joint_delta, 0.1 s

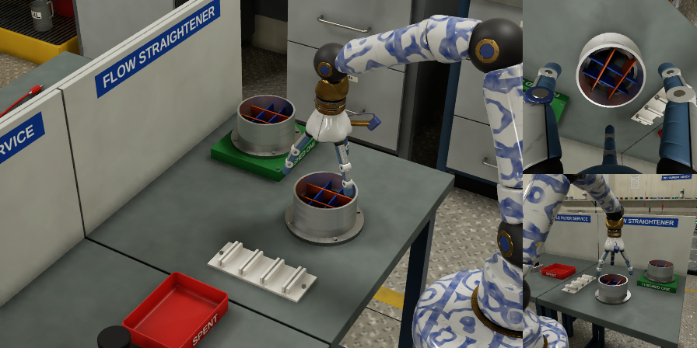R joints 39 23 37 99 -15 63 -88, 503 -83 136, 1 0 -100, 1 100 1, 142, tips 0 -82 147, 71 41 147, -71 41 147. Torso joints 522. Base. Camera -150 1244 1185, 42 -69 -58, -85 -52 0

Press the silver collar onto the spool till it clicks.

R503486505474513539489500t500500500i500500500m501500500 B500500500
